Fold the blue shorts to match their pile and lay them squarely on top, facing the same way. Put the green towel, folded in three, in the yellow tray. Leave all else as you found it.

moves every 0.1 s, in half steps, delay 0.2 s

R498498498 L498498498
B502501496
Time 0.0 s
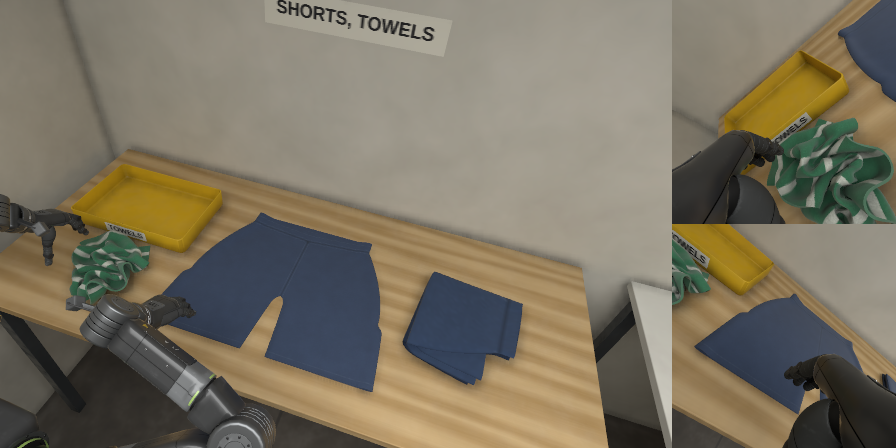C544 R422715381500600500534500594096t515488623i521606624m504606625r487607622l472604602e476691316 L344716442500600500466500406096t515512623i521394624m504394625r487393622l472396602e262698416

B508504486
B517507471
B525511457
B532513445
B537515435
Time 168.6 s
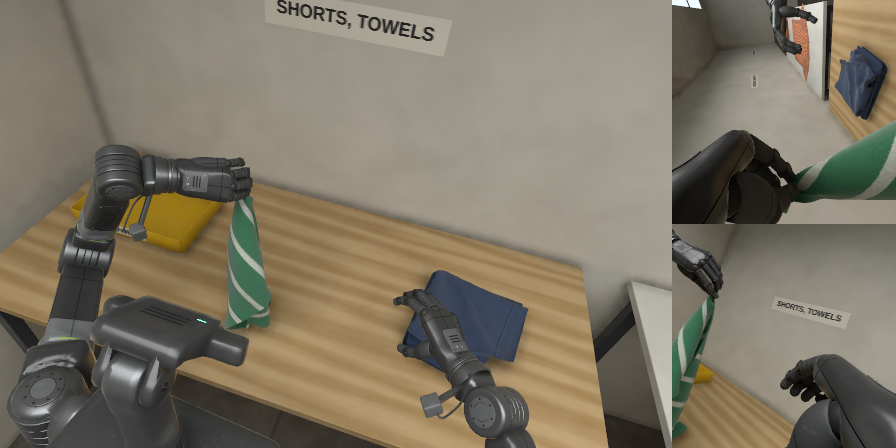C544 R545672362456570557494435575070t515504625i521589625m504589625r487589622l473590609e579674243 L465640419539548578408512539000t521454622i523441627m504452622r487450622l472449609e383681402

L501552553
L503552553
L502552555
L503554553
L503554553
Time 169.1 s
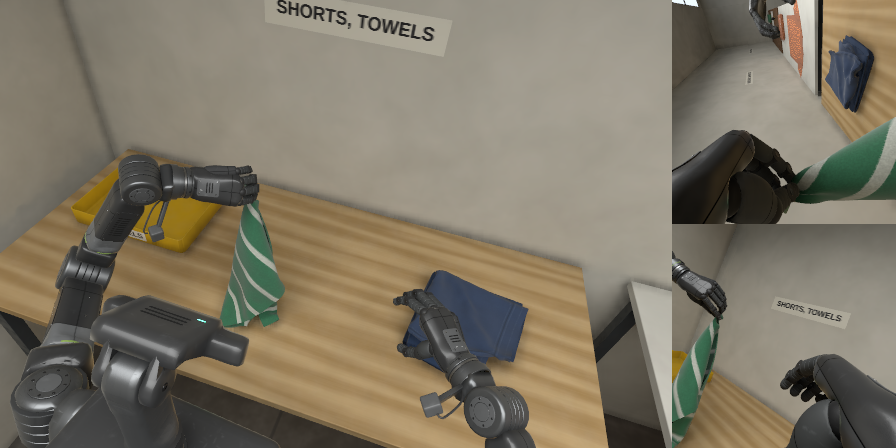C544 R545672362456570557494435575070t515504625i521589625m504589625r487589622l473590609e579674243 L466654433539548578408512539000t521454622i523441627m504452622r487450622l472449609e380693400

L503554553
L503556553500498500500
L502556555
L502556555500496500500
L502556555500494500500
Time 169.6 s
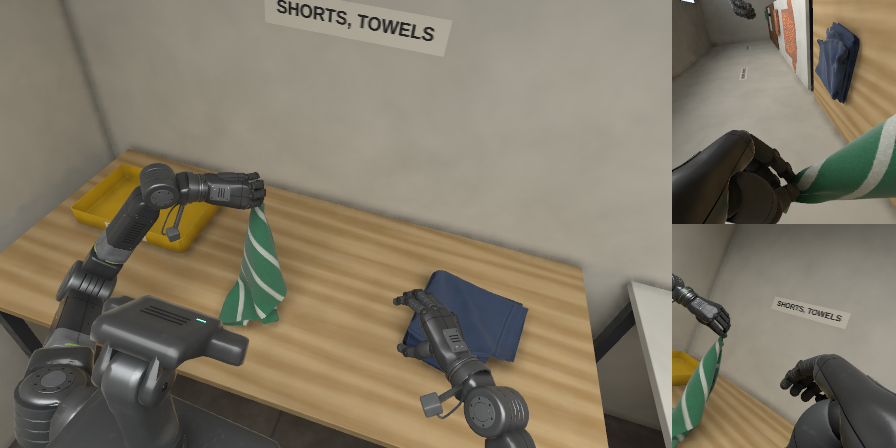C544 R545672362456570557494435575070t515504625i521589625m504589625r487589622l473590609e579674243 L467669447538549578408512538000t521454622i523441627m504452622r487450622l472449609e379702397

L504558556500494500500
L504556558502494498500
L504558558502494500500
L502558555500494500500t500469481
L503554551500494500500
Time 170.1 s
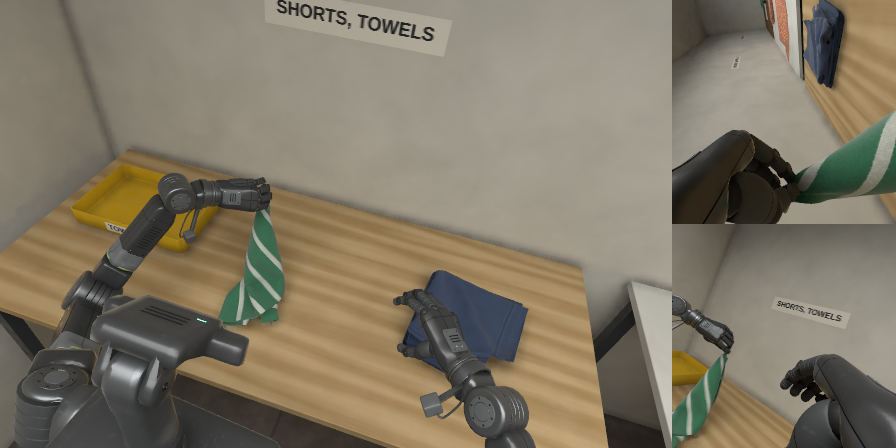C544 R545672362456570557494435575070t515504625i521589625m504589625r487589622l473590609e579674243 L468683461535548580407512533000t521454622i523441627m504452622r487450622l472449609e381707396

L503554549500494500500
L501556549
L502554547500496498500
L500552545
L503552541502496500500
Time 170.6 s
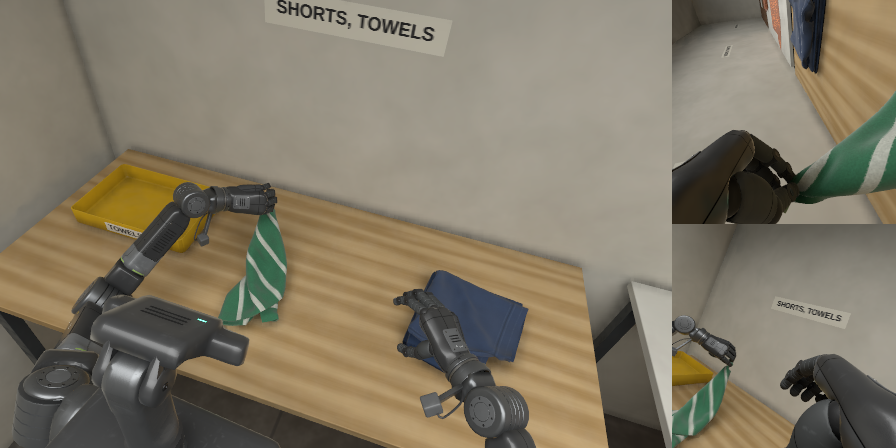C544 R545672362456570557494435575070t515504625i521589625m504589625r487589622l473590609e579674243 L469700476531549582405512529000t521454622i523441627m504452622r487450622l472449609e386712395

L501552541
L501550539500496500500
L499550540
L501550539500498500500
L499548536502498500500
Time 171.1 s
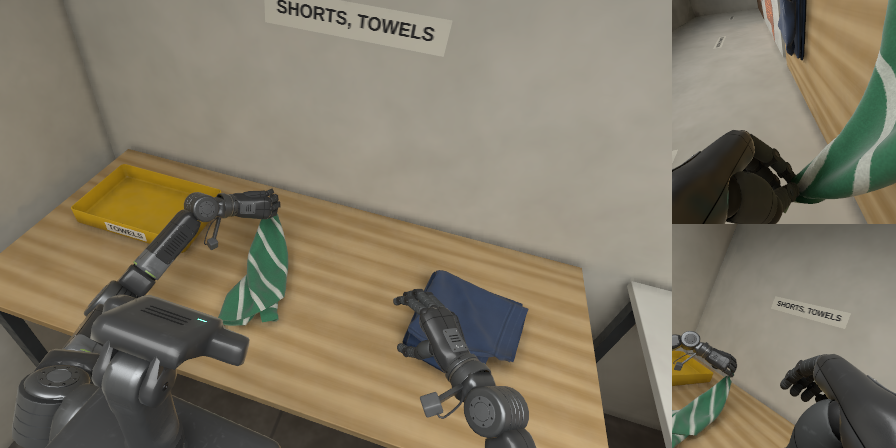C544 R545672362456570557494435575070t515504625i521589625m504589625r487589622l473590609e579674243 L470713486529549583404512526000t521454622i523441627m504452622r487450622l472449609e391715395

L500546533
L499544530500496500500
L498528520
hold
hold
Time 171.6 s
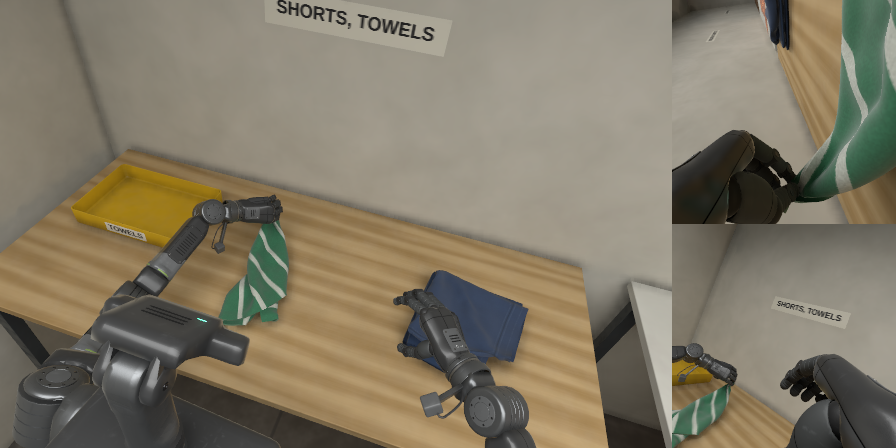C544 R545672362456570557494435575070t515504625i521589625m504589625r487589622l473590609e579674243 L470725495527549583404512524000t521454622i523441627m504452622r487450622l472449609e399715396

hold
hold
hold
R488502508496502497500i500499500 L494496497
R476506518493506495500t500501500m500499500r500499500 L489496496
R465510526491508494500t500503500i500498500 L485496495500498500500
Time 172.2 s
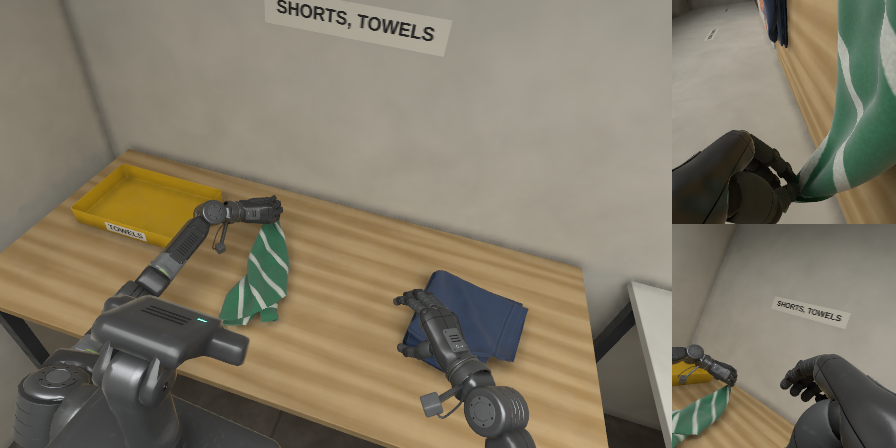C544 R545672362456570557494435575070t515504625i521589625m504589625r487589622l473590609e579674243 L470726496527548583404512524000t521454622i523441627m504452622r487450622l472449609e400715396

R462512530489508492500t500501500i500499500l500499500 L483496495500496500500
R459514533489510492500t500502500i500498500m500499500r500499500 L481494493500496500500
R458516539487512492500t500507500i500495500m500497500r500498500 L479494492500496500500
R454520542485514491500t500501500i500499500m500499500 L477494492500496498500
R451522546485514491500t500506500i500496500m500497500r500498500l499502499 L475494491500496500500
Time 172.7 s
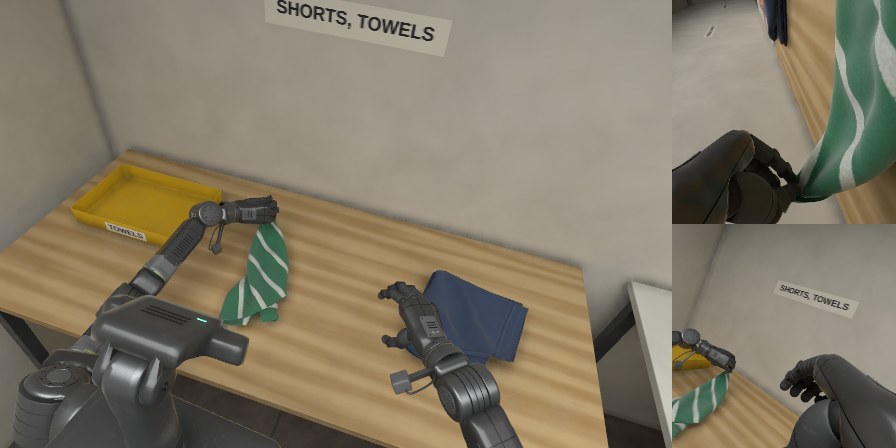C544 R537676369464577553495442581066t515506625i521587625m504588625r487588622l474587610e584674254 L467725495525549584403512522000t521454622i523441627m504452622r487450622l472449609e396716395

R451524548485516491500t500499500i500501500m500499500l499499500 L473494491500494500500
R448528550483518491500t500500499i500499500m500498500r500498500l499503499 L473492491500494500500
R448530552483518493500t500499500i500501500l499503499e491510639 L471494491500494500500
R446532553483520493500t500501500i500499500m500498500r500498500l499505498 L471492491
R446536553483520493500t500504500i500498500m500499500r500498500l499502498 L471492491500494500500
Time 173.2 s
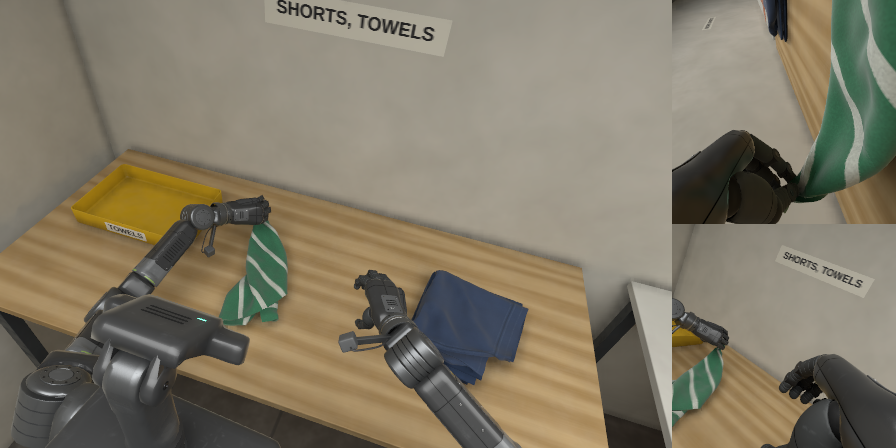C544 R525684383477587544504456590059t515510624i521584625m504585625r487585622l474583611e589682293 L460724493521549585402512517000t521454622i523441627m504452622r487450622l472449609e389719392

R445538555483520493500t500502500m500498500r500498500l499505498 L470492488500494500500
R449540556483522495500t500504500i500498500r500498500l499499499 L470492488500494500500
R449540556484522497500t500509499i500495500m500497500r500497500l500497500 L470490488500494498500
R452542554484522499500t500501500i500499500m500499500 L472492489500494500500
R454544553486522499500t500505500i500496500m500497500r500498500l500498500 L472492489500494500500
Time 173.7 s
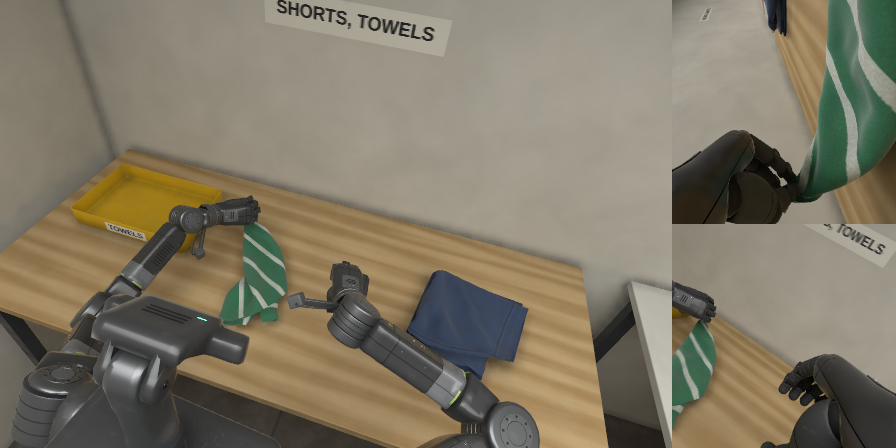C544 R512694398489594533520470593053t515514624i521581625m504582625r487582622l473585609e577683326 L452723490516549586401512512000t521454622i523441627m504452622r487450622l472449609e381720390

R454544553486524501500t500497500i501500500m500498500e434504575 L474492489500494500500
R456544551487524502500t500498500i500499500m500498500r500499500l500499500e433504567 L474494489500494500500
R461542550487524502500 L474492489502494500500
R465544549489522502500r500499500l500499500 L476494488500494500500
R467544547489522504500m500499500r500499500 L477490490500496500500
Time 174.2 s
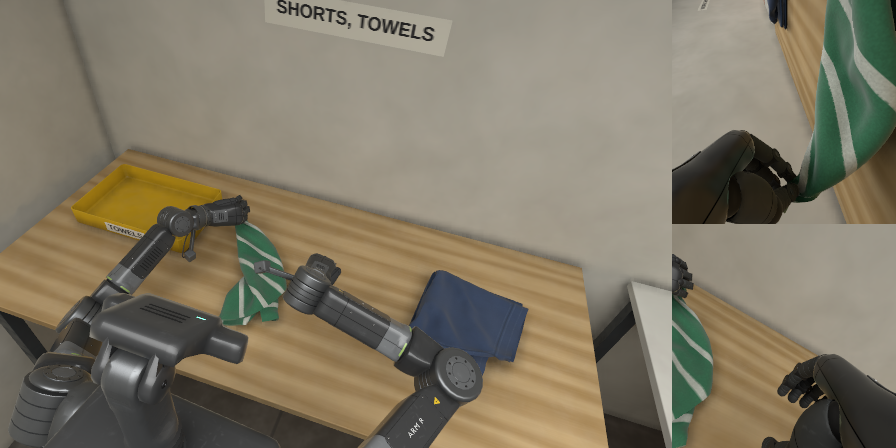C544 R500706412493597521539483590048t515516624i521578625m504579625r487580622l473582609e560685345 L444721488512548587401512507000t521454622i523441627m504452622r487450622l472449609e375721386

R470544543489522504500m500500501r500499500l500499500 L477492490500496500500
R473542538489522502500t500505500i500497500m500499500r500499500 L479494490500496500500
R473540536491520503500t500501500i500499500r500499500l500499500 L481494491500496500500
R478536533491518503500 L483492493500496502500
R481532529493516503500t500499500m500499500r500499500 L485494491500496502500
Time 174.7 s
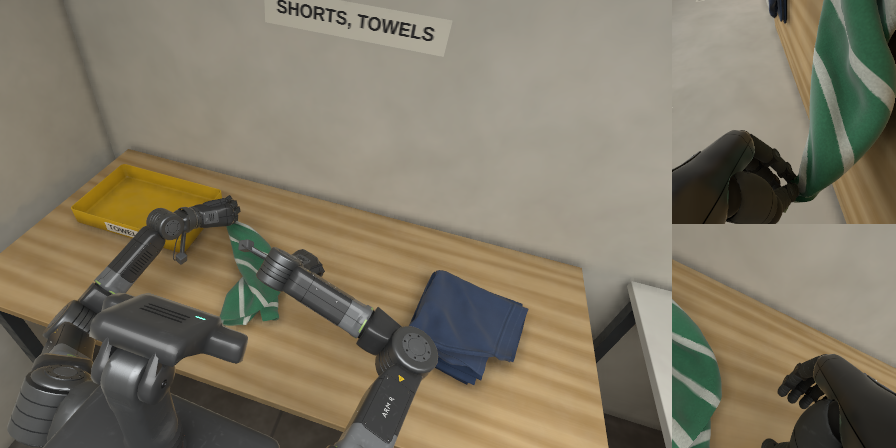C544 R492717423494599513555493583047t515516624i521577625m504578626r487579622l473581609e547688354 L439721486509549587401512503000t521454622i523441627m504452622r487450622l472449609e371721384

R486528524495514503500 L489494492500496500500
R488524520495512503500 L491494494
R494512511498508502500 L494494497
hold
hold
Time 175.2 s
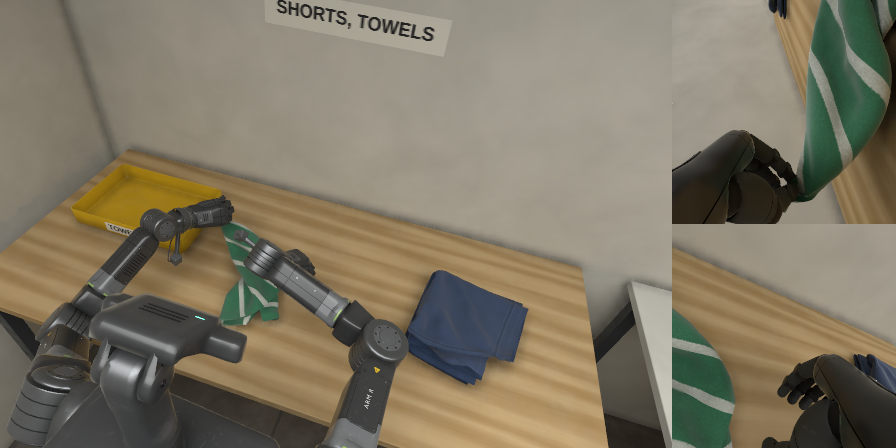C544 R487726430493600507567500575045t515517624i521577625m504577625r487578622l473580609e535691359 L435720485506549587401512500000t521454622i523441627m504452622r487450622l472449609e368721383

hold
hold
hold
L505496497
R503496496
hold
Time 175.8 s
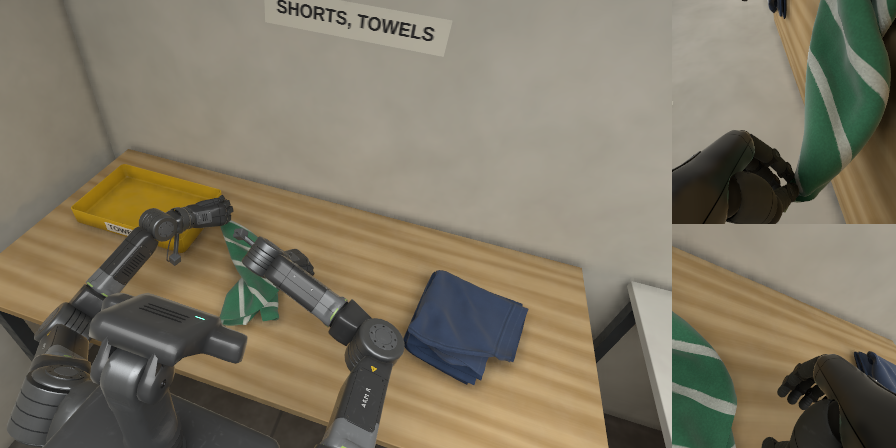C544 R487727431493600507568500574045t515517624i521577625m504577625r487578622l473580609e534691359 L434720485506549587401512500000t521454622i523441627m504452622r487450622l472449609e368721383

hold
R500498498
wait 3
R497504508500510500500e482492507
R491512519500518500500e465482514
R485518528500526500500e448480517
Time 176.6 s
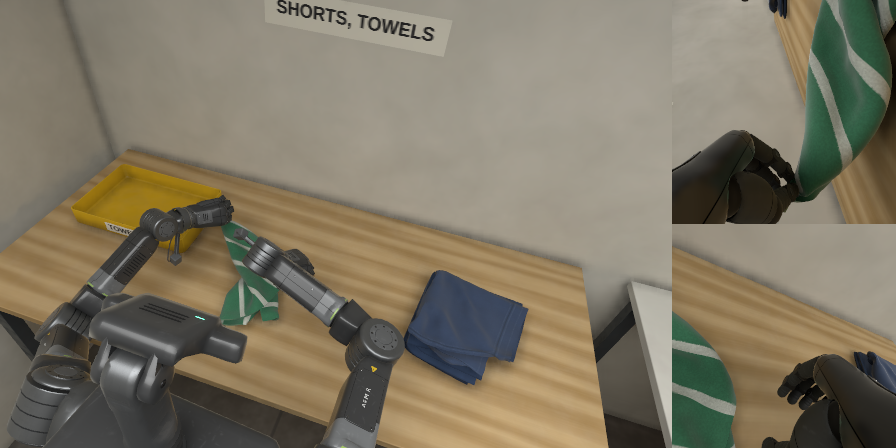C544 R487727431493600507568500574045t515517624i521577625m504577625r487578622l473580609e534691359 L435720485506549587401512500000t521454622i523441627m504452622r487450622l472449609e368721383

R484522530500530500500e438478519
R484528532500530500500e430484516
R486528530502528500500e426494513
R488532524502524500500
R491534519502516498500
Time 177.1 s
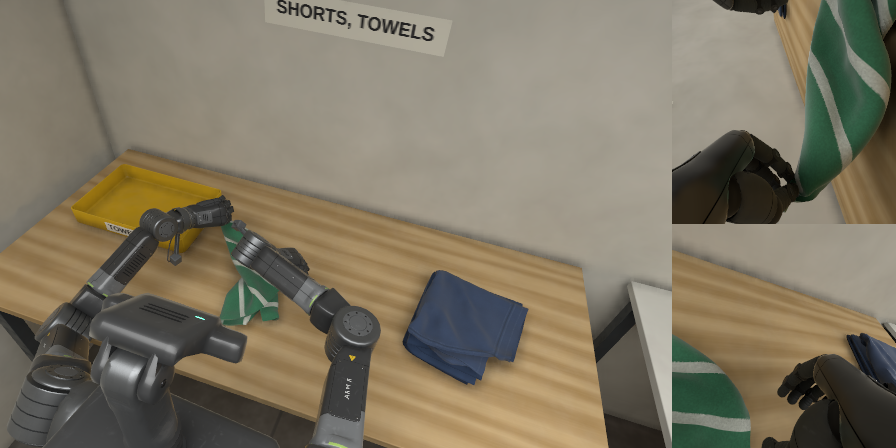C544 R483733439494600507584501555045t515517624i521577625m504577625r487578622l473580609e517686364 L435720485506549587401512500000t521454622i523441627m504452622r487450622l472449609e368721383

R494536513
R497534508500502500500
R497534504
R498530502
R500526500
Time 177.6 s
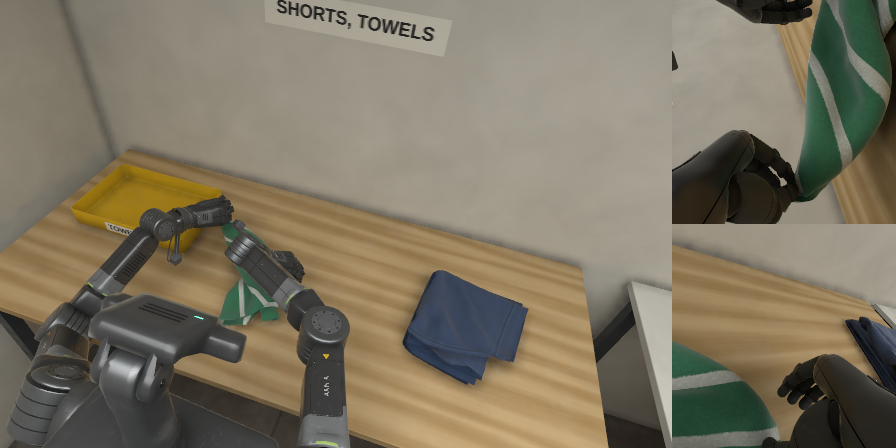C544 R481742444495600508589500546045t515517624i521577625m504577625r487578622l473580609e508690364 L435720485506549587401512500000t521454622i523441627m504452622r487450622l472449609e368721383

R500520498
hold
R500502498
hold
Rt500502500i500499500r500495500l500496500
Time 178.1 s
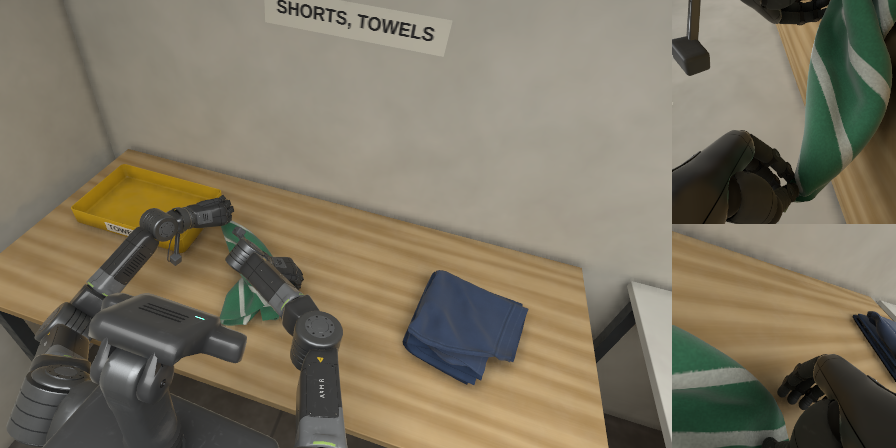C544 R480748444495600508589500546045t515517624i521577625m504577625r487578622l473580609e506693363 L435719485506549587401512500000t521454622i523441627m504452622r487450622l472449609e368721383

Rt501510499i500495500m500497500r500494500l500494500
Rt501502500i500499500m500499500r500497500l500497500
Rt501510498i500494499m500496499r500497500l500496500
R503498496t500500501i500498500m500498500r500499500l500499500
Rt500503500i500498500m500499500r500497500l500497500
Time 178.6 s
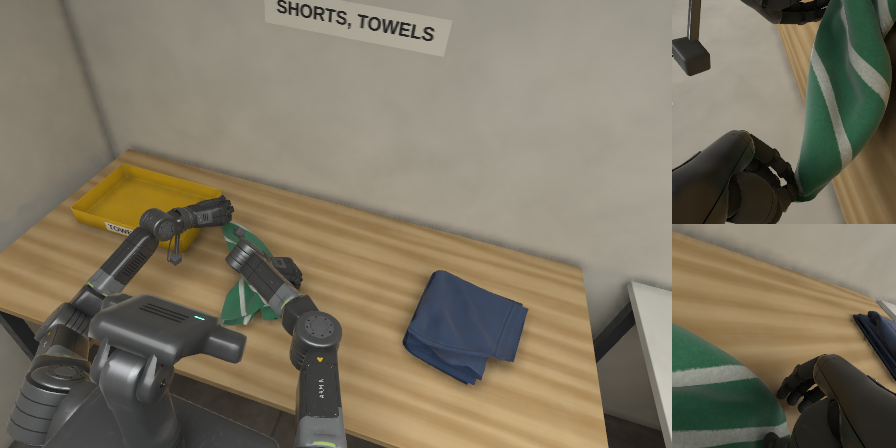C544 R480749444495600508589501546038t515522624i521574625m504575625r487573622l473575609e505693363 L435720485506549587401512500000t521454622i523441627m504452622r487450622l472449609e368721383

Rt500509498i500495499m500497499r500496500l500496500
Rt499498500i501500500m500499500r500501500l500501500
Rt499497501i500502501r500500499l499500500
Rt500504500i500498500m500499500r500498500l500498500
Rt501516496i499491498m500496499
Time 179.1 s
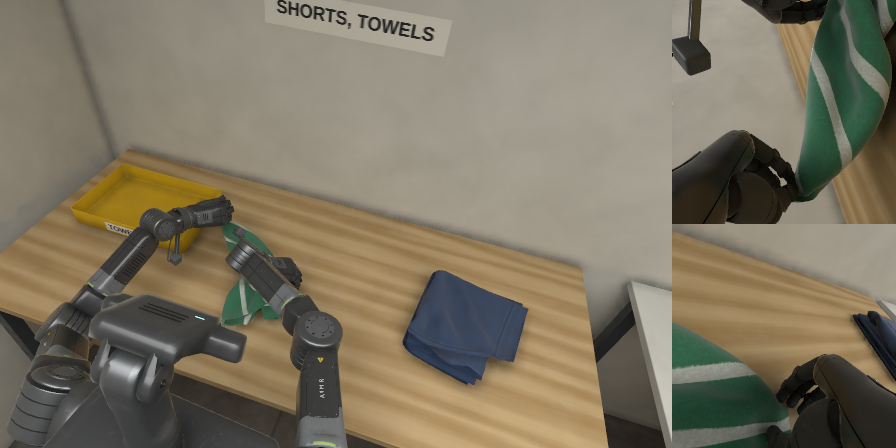C544 R480749444495600508589500546032t515525624i521571625m504572625r487570621l473573609e506693363 L435720485506549587401512500000t521454622i523441627m504452622r487450622l472449609e368721383

Rt502521494i500488497m500494499r500497500l500497500
Rt499495502i500500501m500497501r500499500l500499500
Rt499496502i500502501m500500501r500497500l500497500
Rt500506498i500496499m500498499r500496500l500496500
Rt501513496i500493498m500496499r500496500l500496500
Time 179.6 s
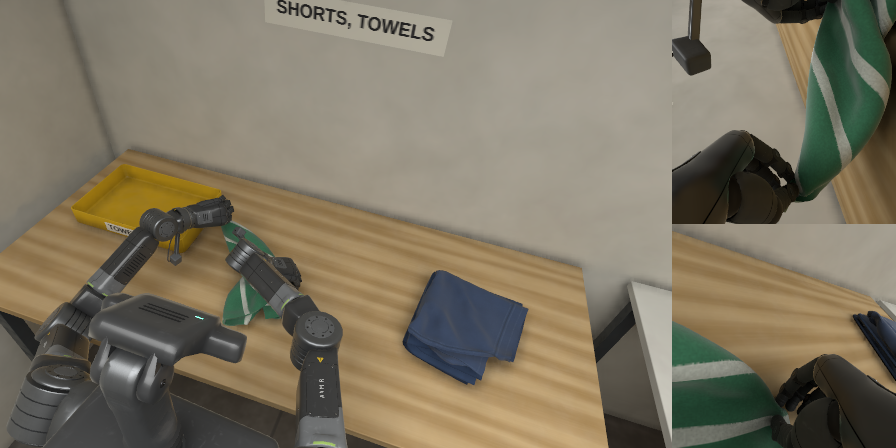C544 R480749444495600508589500546016t516535623i521564625m504567625r487567621l473569609e506693363 L435720485506549587401512500000t521453622i523441627m504452622r487450622l472449609e368721383

Ri500494499
Rt501504499r500498500l500498500
Rt501511496i499492498m500496499r500498500l500498500
Rt501512495i499491497r500498500l500498500
Rt503521490i499486495m500494498r500498500l500498500
Ri500485495m500495499r500498500l500498500
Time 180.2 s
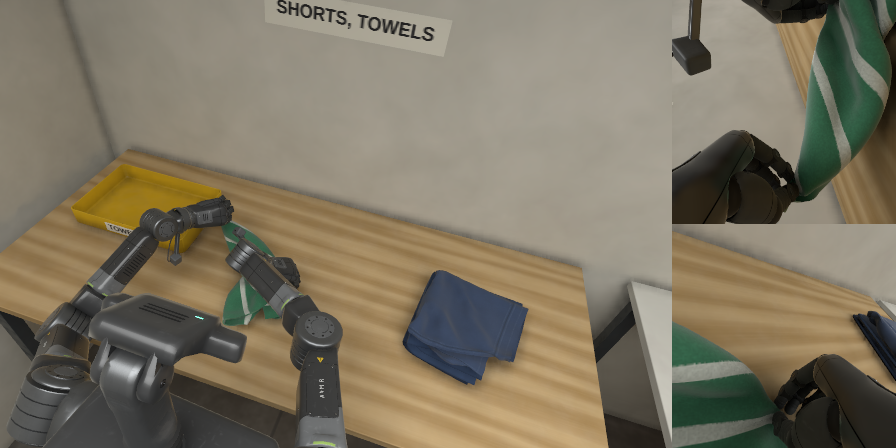C544 R480749444495600508589500546002t516544621i521560624m504562624r487561622l473563609e506693363 L435720485506549587401512500000t521453622i523441627m504452622r487450622l472449609e368721383

Rt504525486i500482493m500495498l500498500
Rt504525486i499479492m500496499r500498500l500497500
Ri498478491m500496499r500498500
Ri498478491r500497500l500498500
Rt505519489i500477491m501495499r500497500l500498500
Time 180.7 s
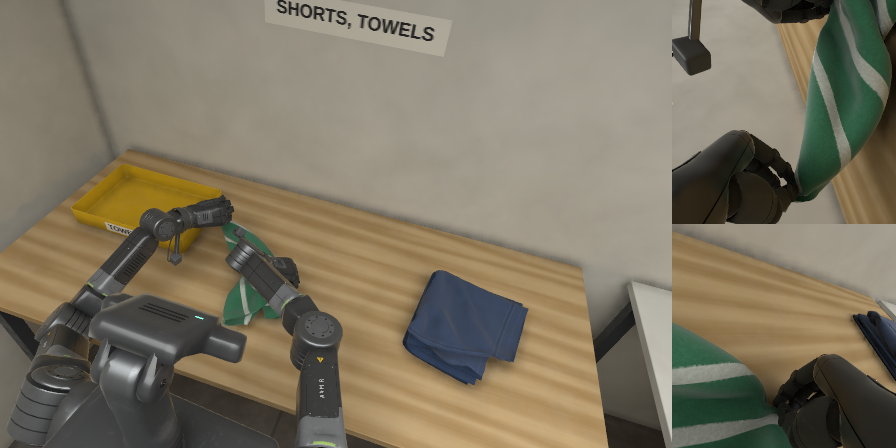C544 R480749444495600508589500546000t515553617i521561625m504556622r487558622l473560609e506693363 L435720485506549587401512500000t521453622i523441627m504452622r487450622l472449609e368721383

hold
Rt505520488i499477490m501494498l500498500
Ri495486494m500493498r500498500l500498500
Rt499480510i497509504m500503502r500498500l500497500
Rt499482511i498506505m500500503r500495500l500494500
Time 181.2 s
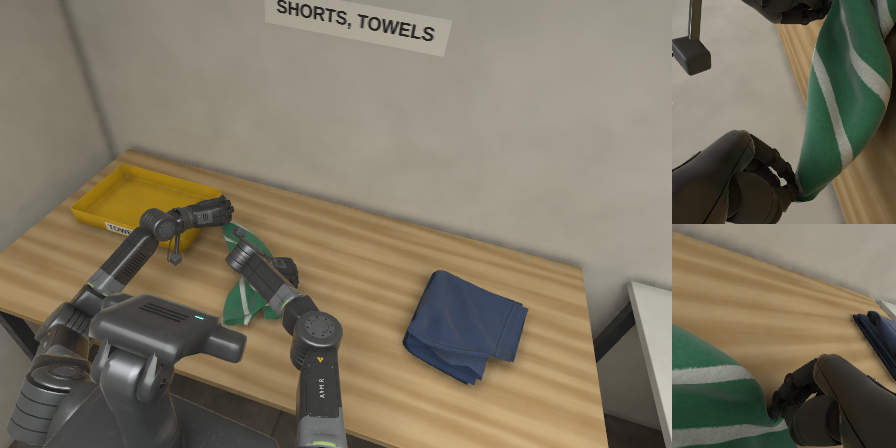C544 R480749444495600508589500546000t516562614i524546620m504554623r487555622l473557610e506693363 L435720485506549587401512500000t521453622i523441627m504452622r487450622l472449609e368721383

Ri499503503m500498502r500495500l500494500
Rt501486508i499498501m500496501r500495500
Rt501487506i499495499m501494499
R501492496t501488506i499494499m501493499 L501492496500498500500
R503484494502498498500t502497501i498490496m501494497 L501484494498498500500
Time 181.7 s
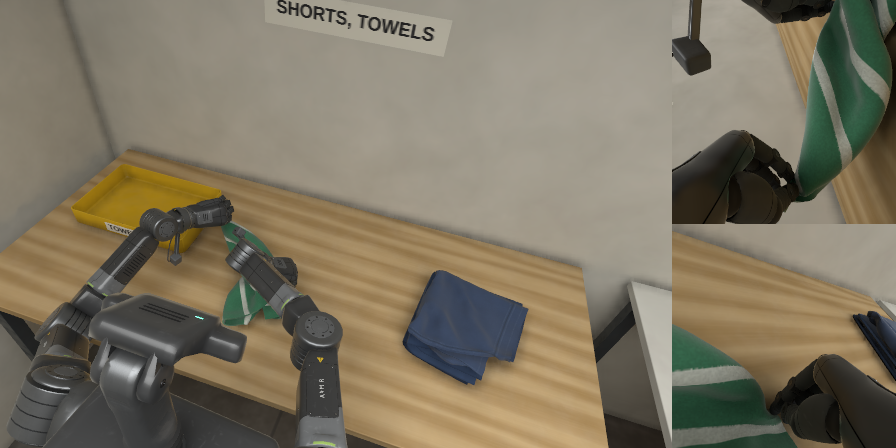C544 R480749444495600508589500546000t514559619i522553626m503552626r487548622l473550610e506693363 L435720485506549587401512500000t521453622i523441627m504452622r487450622l472449609e368721383

R503484494t504512493i497482492m501490494l500499500 L501484494498498500500
Rt506523484i496476488m502487492
hold
Rt508522486
hold
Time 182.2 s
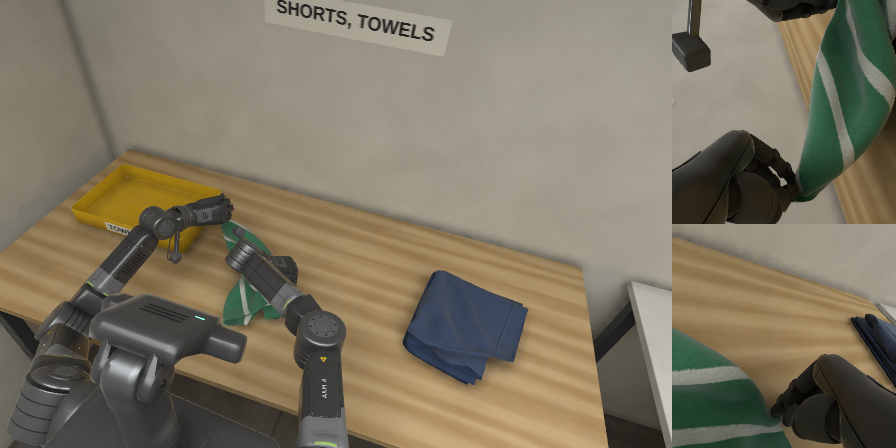C544 R481747444496599509588499547000t512560618i521549625m501550626r487547622l473549610e507692363 L435718484505550587401512499000t521453622i523441627m504452622r487450622l472449609e368720383

Rt507520487
hold
hold
hold
hold
hold
hold
hold
hold
hold
hold
hold
hold
hold
hold
hold
hold
hold
hold
hold
hold
hold
hold
hold
Li496527488
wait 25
R505490493 L501494496
R510484490t506512493i498485493m503493496r500501500l500502500 L501490496
R515480486t504493502i499498498m502501498r500506500l499506500 L503486494
R515478486t503482506i500502500m501502500 L503484492
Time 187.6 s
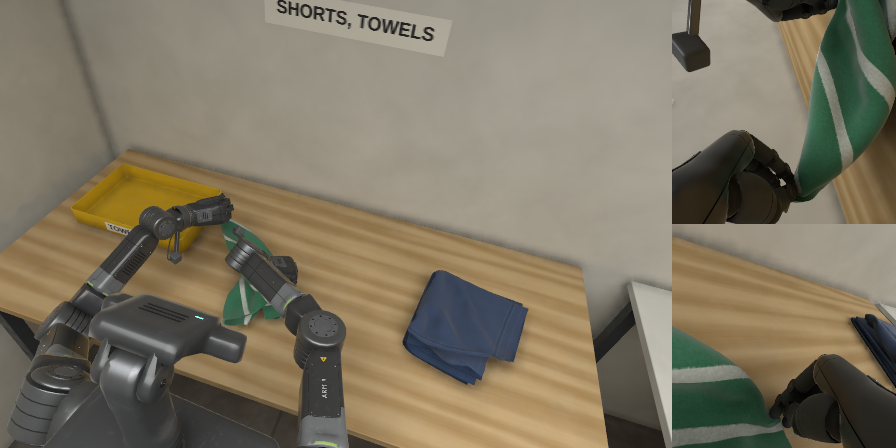C544 R481746444496599509588499547000t512562617i521548625m502548625r487547622l473549610e508692363 L435718484505550587401512499000t520453622i521440627m504452622r487450622l472449609e368720383

R517476485t502475507i500509501m500508500r500508500l500508500 L503482492
R517474483t501479507i500505501m501505501r500503500l501504500 L505480493
R520474479t501474507i501511501m500510501r500507500l501506500 L508476491
R522472478t500477508i501508502m500507502r500502500l500502500 L510472490
R525470476t499472507i502514503m500511502r500507500l500506500e537478499 L510466488
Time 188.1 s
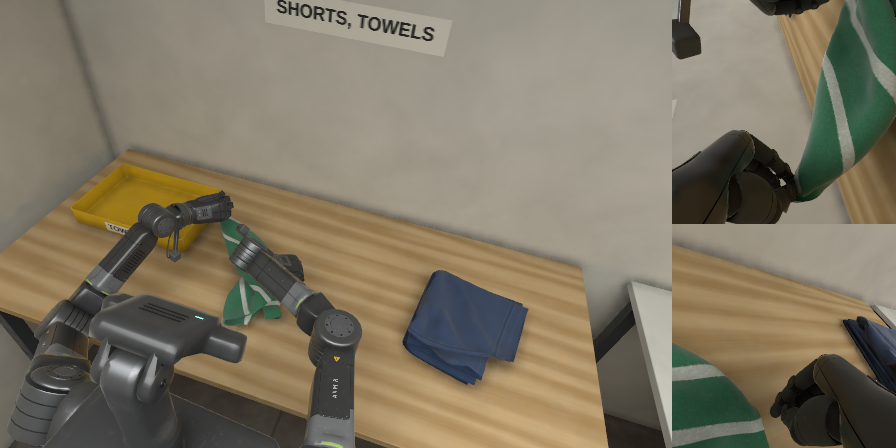C544 R484741441496599509588499547000t514559616i522550624m503551623r487555622l473557609e516691363 L435714483505550587401512499000t520453622i521440627m504452622r487450622l472449609e368719384

R525468474t499475508i502511505m499509503r500502500l500502500e539468497 L511464486
R528468470502502500500t498471508i503516505m500511503r500505500l500506500e544472494 L513458484
R531468465506502503500t498475508i503514506m500508503r500501500l500501500 L515452484
R535468462511502504500t498472507i503516504m500511502r500505500l500505500 L522442482
R540464456515504505500t500492501i500503500m500503500r500501500l500500499 L527430476
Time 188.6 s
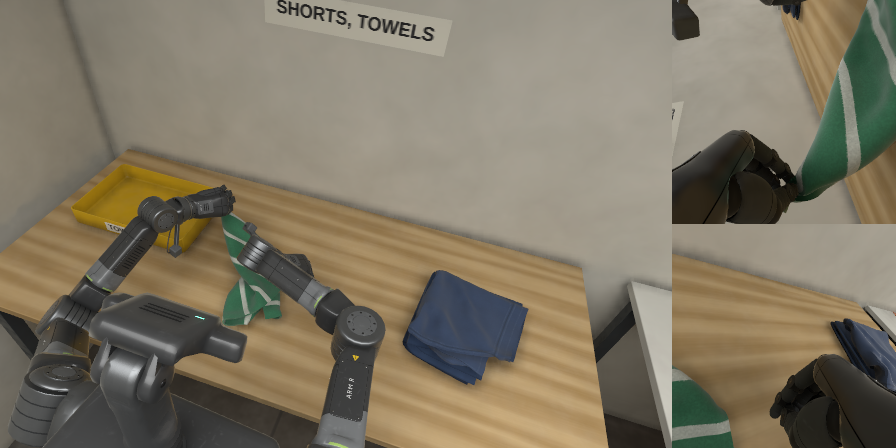C544 R491733434496599511589499546000t513545619i524557626m503558625r487563622l473565610e530685361 L438705480505550587401512499000t520453622i521440627m504452622r487450622l472449609e369716387

R541466453517506505500t501493501i498506499m500505500r500505500l500505500 L532422471500498500500
R542466449521506506500t501499501i498502499m501501500r500501500l500502500 L534414470502498500500
R542466449525508507500t501495501i498505499m501505500r500505500l500505500e570498464 L539406466502498500500
R540466448527508509500t501498501i499502500m500503500r500502500e566498461 L541400465
R536468448527508509500t501496501i499504500m500505500r500504500l500505500 L543396463502498500500
